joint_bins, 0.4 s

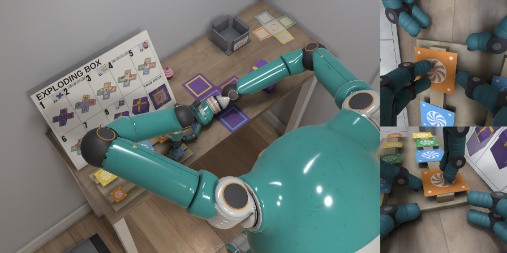R joints 88 43 -83 98 119 -4 34, 484 136 796, 14 93 -34, 99 -13 7, 51, tips 0 -35 131, 12 33 132, -12 33 132. L joints 127 68 -113 131 -118 63 -76, 471 178 814, 38 5 -92, -92 -8 -39, 29, tips 0 24 145, 12 -23 147, -12 -23 147. Torso joints 388. Base. Camera -162 503 2021, 43 -29 -85, -56 -83 0

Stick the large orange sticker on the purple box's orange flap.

128 128 128 128 128 128 128 107 128 128 128 128 128 128 128 128 128 129 128 129 125 131 127 124 61 128 128 128 128 128 128 128 128 128 128 128 128 128
